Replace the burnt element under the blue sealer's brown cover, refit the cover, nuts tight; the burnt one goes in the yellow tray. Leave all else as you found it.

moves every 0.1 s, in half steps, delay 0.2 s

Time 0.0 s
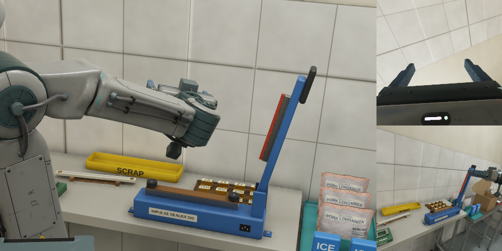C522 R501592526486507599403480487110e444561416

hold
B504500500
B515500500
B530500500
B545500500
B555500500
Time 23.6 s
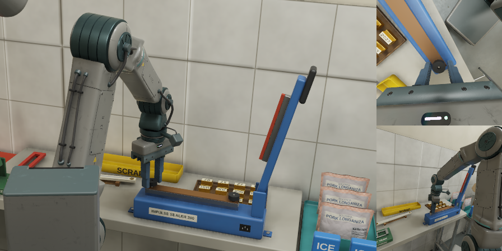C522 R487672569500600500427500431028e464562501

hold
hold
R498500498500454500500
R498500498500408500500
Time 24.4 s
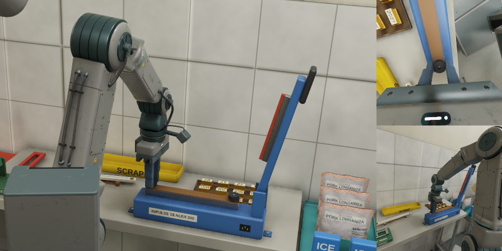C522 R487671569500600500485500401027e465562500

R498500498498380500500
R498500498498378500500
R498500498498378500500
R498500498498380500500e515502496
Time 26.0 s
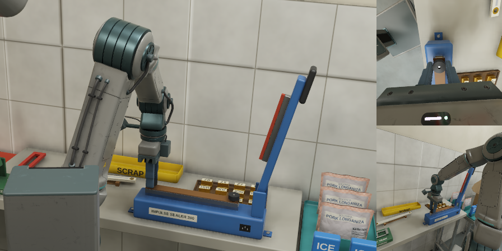C522 R487671569500600500501500600027e477564496

R500492498498404500500
R500492498500428500500
R500492498500460500500e521508491
Re514504496
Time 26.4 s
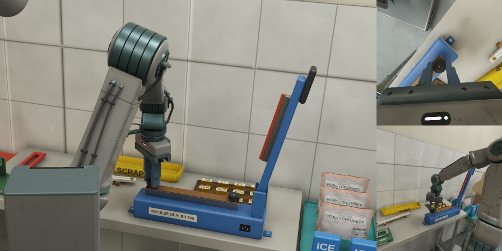C522 R487671569500600500438500578027e483566494

hold
hold
R500500500
R500496500
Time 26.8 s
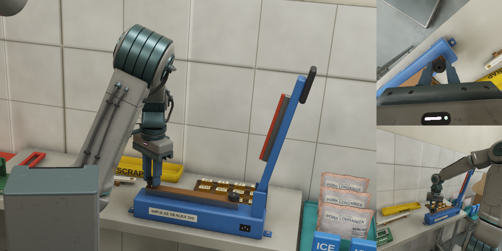C522 R487670569500600500433500574027e485566493

R500488500
R500478500
R500472502500502500500
R499472518500522500500
R498474541500552500500
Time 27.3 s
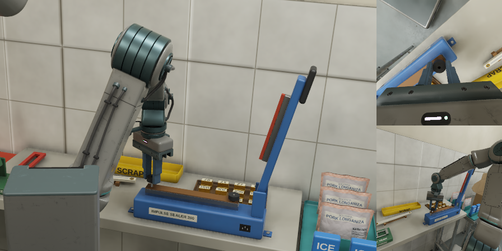C522 R487667569500600500433500574027e482565492

R498480565500582500500
R500488579500604500500
R500494587500614500500
R500498589500616500500
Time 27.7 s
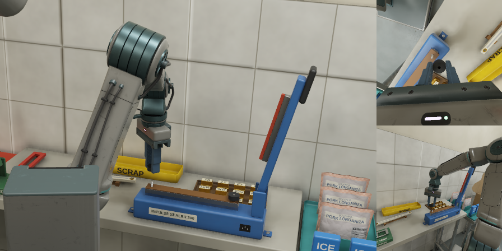C522 R487662578500600500468500595027e482567500

R498506587502616498500
R499518583502618498500e506532576
R499538571502618498500e503534570
R501560555502618500500
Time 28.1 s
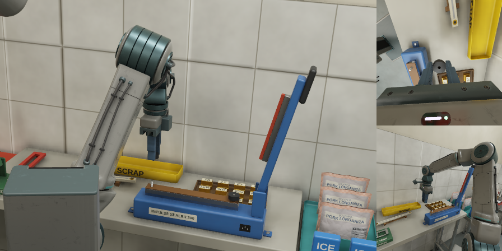C522 R487663595500600500546500589027e484572516

R499576533502618500500
R498582514502616500500
R501580504502604500500
R500570500502584500500
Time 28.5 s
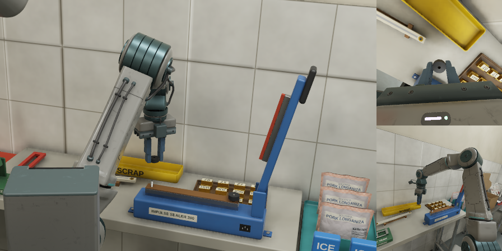C522 R487676605500600500596500527027e482578528

R500556500500554500500
R500544498500526500500
R500532500
R500520500
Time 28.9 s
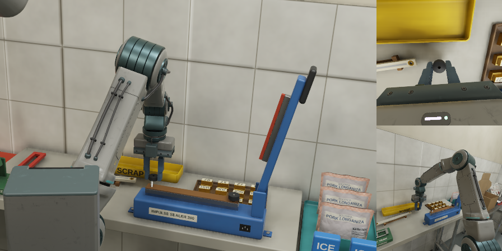C522 R487689605500600500597500476027e481581533

R500510500
hold
hold
hold
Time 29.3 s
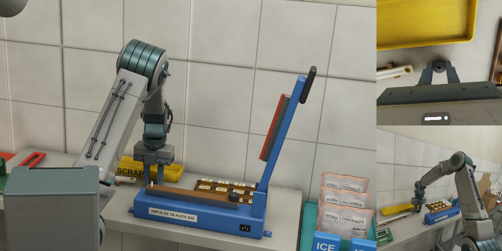C522 R487693605500600500597500475027e481582535

R500500500500500500513
hold
hold
hold
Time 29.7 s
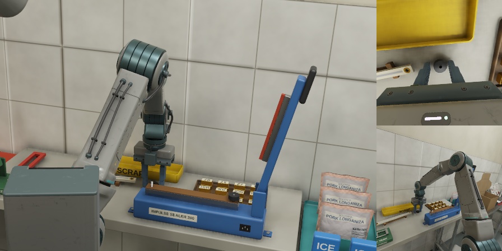C522 R487693605500600500597500475040e481582535

R500494500
R500486500
R500468500500504500504
R498446498500514500500e494480477
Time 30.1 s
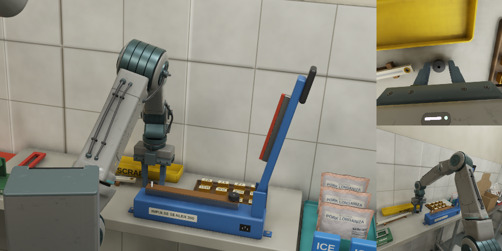C522 R487692605500600500597500475040e481581534

R500422498502542502500
R504404497502580502500
R513400490504606501500
R527406476504614501500
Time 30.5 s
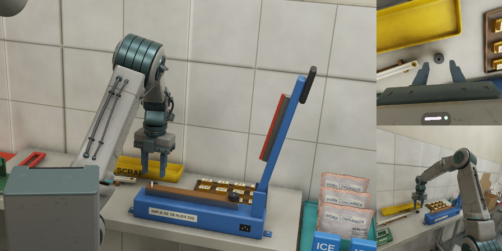C522 R487678605499600501586501449044e477576528

R549426454504616501500
R567450439504618501500
R576474429504620499500
R581490424504620497500
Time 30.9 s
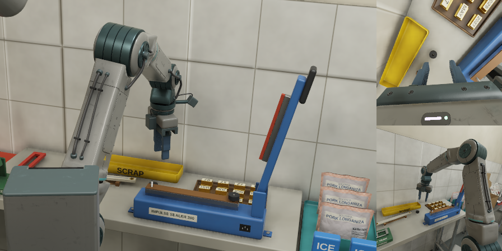C522 R495662597501600504522504403044e470568518

R583498422504620497500
R583502422503620495500
R583500420501620496500e502492473
R583500420501620494500
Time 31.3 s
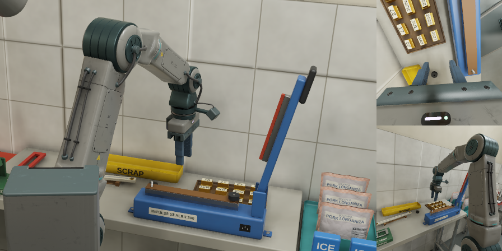C522 R512661582506600504443507418044e468565510

R583500420501606496500
R577502425499580496500
R570504432500548498500
R560506444500522498500
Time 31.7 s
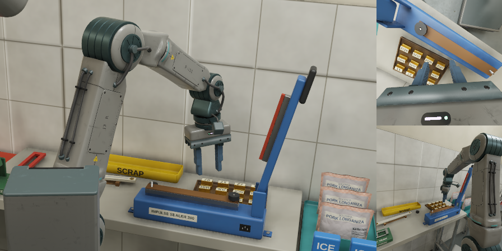C522 R528661566510600499403509477044e469565507

R544510457
R530516471
R520518483
R509516493
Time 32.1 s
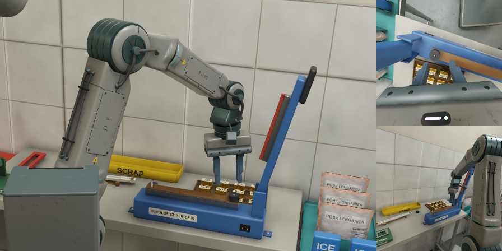C522 R538663556510599498401510486044e472565506

R502510498
R498506500
hold
hold
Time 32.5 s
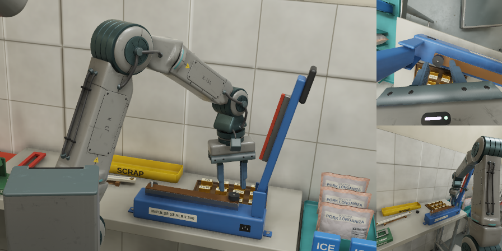C522 R539666555510599498401510486044e473565507

hold
hold
hold
R500498502
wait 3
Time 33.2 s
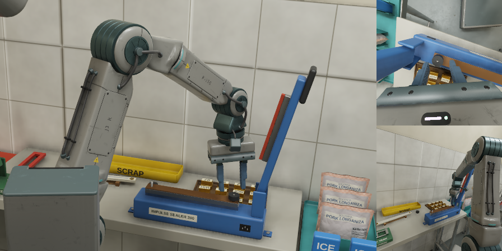C522 R539666556510599498401510486044e473565507

R502512498
R504522497
R506526497
R506524499
R506520497
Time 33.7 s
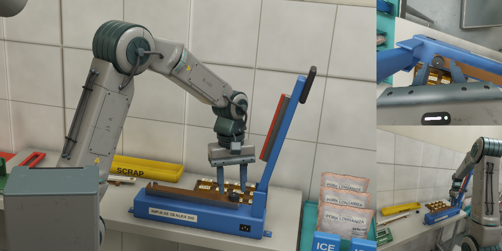C522 R540669555510599498401510486044e474566508

R504516499498500500460
R502508500500500500460
R500502500500500500460
R500500500500500500490
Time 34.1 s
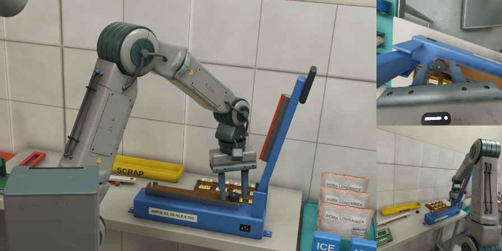C522 R540672555510599497401510486027e476567510

R500500500500492500490
R500500500496452501490
R500500500490406504500
R500500500486378504500
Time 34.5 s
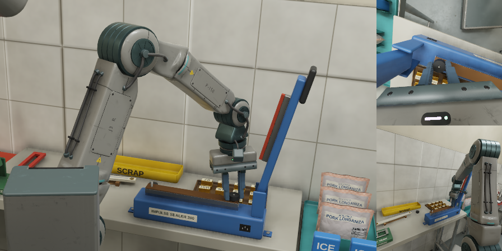C522 R540672555510599498404509475026e476567510

R500500500486374502500e515500481
R500500500486374502500
R500500500486374504500
R500500500485374504500
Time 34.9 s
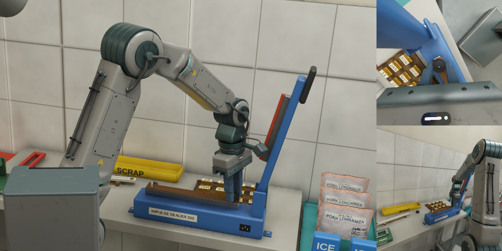C522 R540672555511599498456503410026e478567506

R500498500485372504500
R500498500482372503500
R500498500482374503500
R500498500482374501500e519504489
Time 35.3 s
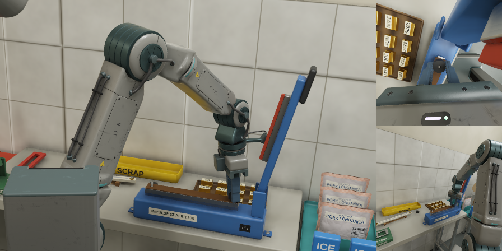C522 R540672555510600500541496409026e480567503

R500500500482372501500
R500500500484372501500
R500500502484374501500
R500500502484374501500
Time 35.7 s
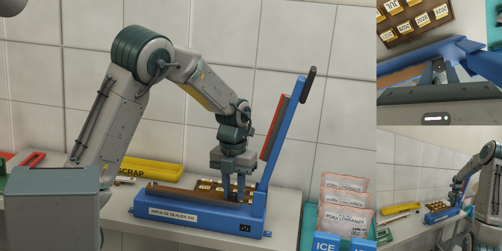C522 R540672555509600499596491474026e484567501

R500500502486378500500
R498500502490398500500
R498500502494426501510e510502486
R498500502496460501500
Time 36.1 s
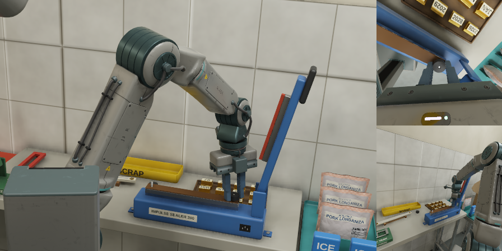C522 R541672555510599497585493553026e486568499

hold
hold
R500500498502508500500
R500500498506546499500
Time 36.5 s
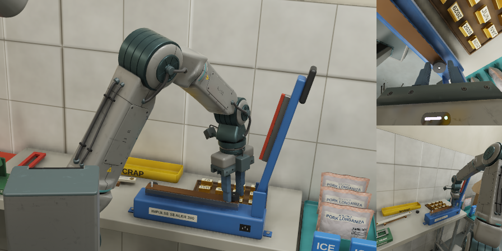C522 R540672555510599497574494567036e487568498

R500500500510588496500
R500500502512612496500
R500500500512618496500
R500500498512618498500
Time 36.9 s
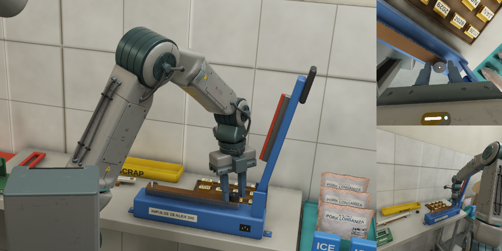C522 R540672555510599498597490524036e485568500

R500500500512618498500
R500500500512618496500e491498509
R500498500512618496500
R500500500512618496500
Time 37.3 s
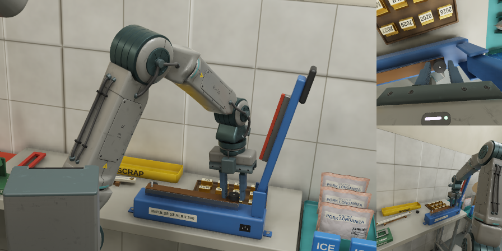C522 R540672555510599497583490445036e482567502

R500500500514618496500
R500500500514618496500
R500498500514620496500
R500500500512620498500
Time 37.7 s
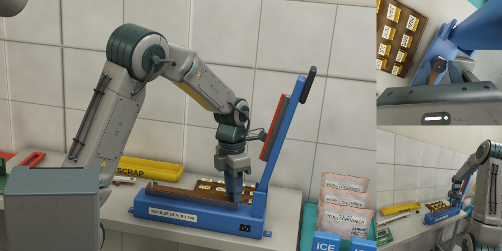C522 R540672555510599498515496401036e480567505

R500500500512618498500
R500500500512618496500
R500498500512618496500e491500507
R498500500512618496500
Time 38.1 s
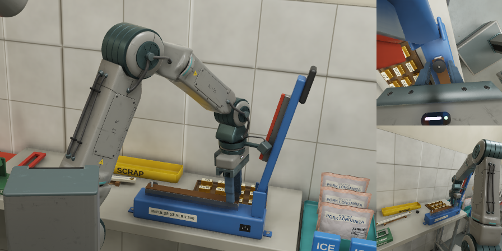C522 R541672555510599497438504422036e477567508

R500500498512614496500
R500500500510596496500
R500500500508572497464
R500500500504540499500
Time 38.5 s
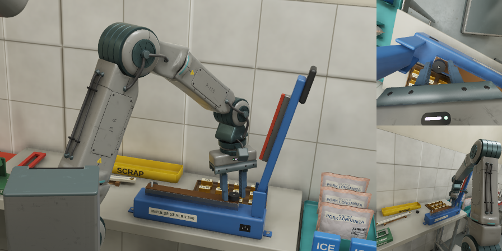C522 R540672555510599497401510487036e476567510

hold
hold
R498500500500492500500
R498500500496454501500
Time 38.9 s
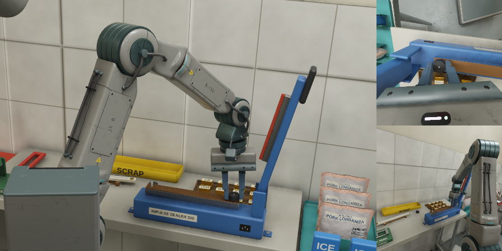C522 R540672555510599497401510505027e475567511

R498500500492410501500
R498500500488386504500
R500500500486382504500e516500483
R500500500486382504500
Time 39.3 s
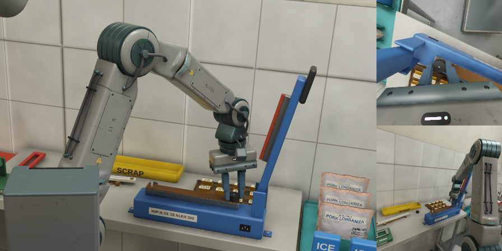C522 R540672555510599497410508457027e476567509

R500500500488380504500
R500500500488380504500
R500500500486382504500
R500500500484382503500
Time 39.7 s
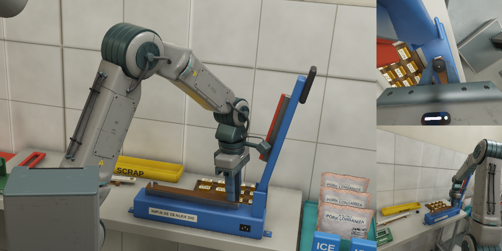C522 R540672555510599499471502404026e478567506

R500500500482380503500
R500500500482380503500e517502489
R500500500482382501500
R500500500484382501500
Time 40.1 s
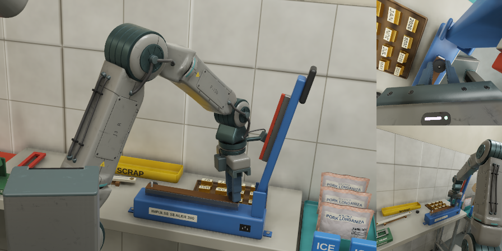C522 R540672555509600499550495414026e481567503

R500500500484380501500
R500500500484380501500
R500500500486380500500
R498500500486382500500e516502485
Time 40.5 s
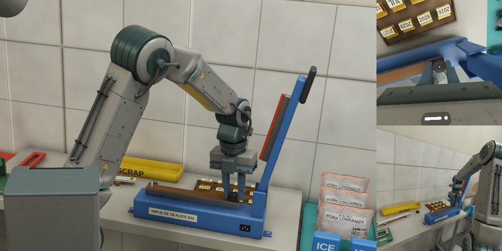C522 R540672555509600498597491479026e484567501

R498500500488386500500
R498500500490404500500
R498500500492428501500
R498500500494460501500
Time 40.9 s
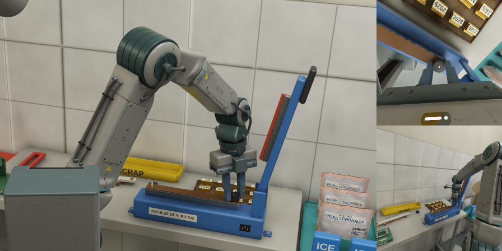C522 R541672555510599498585493553026e487568498

R498500500498484500500
hold
hold
R498500500500502500510
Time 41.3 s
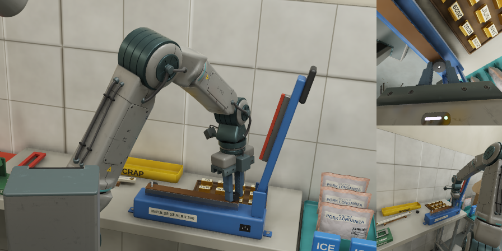C522 R541672555510599497573494568026e487568498

hold
hold
hold
R500500500502508500500
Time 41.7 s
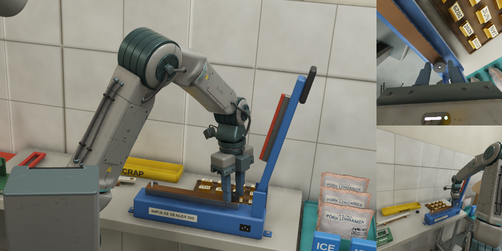C522 R540672555510599497574494567036e487568498

R500500500506546499500
R500500500510588498500
R500500502512612496500
R500500500512618496500
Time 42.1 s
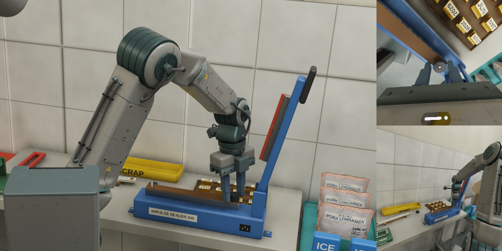C522 R540672555510599498590492543036e486568499

R500500500512618496500
R500500500512620498500
R500500500512618496500e491500509
R500500500512618496500
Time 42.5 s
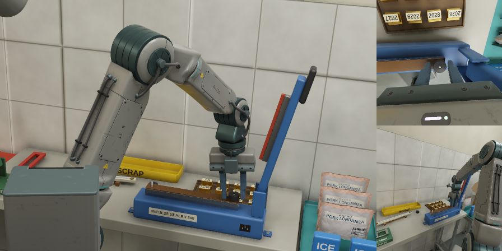C522 R540672555510599497592490463036e483567502

R500500498514618496500
R500498500514618496500
R500498500512618496500
R500500500512618498500
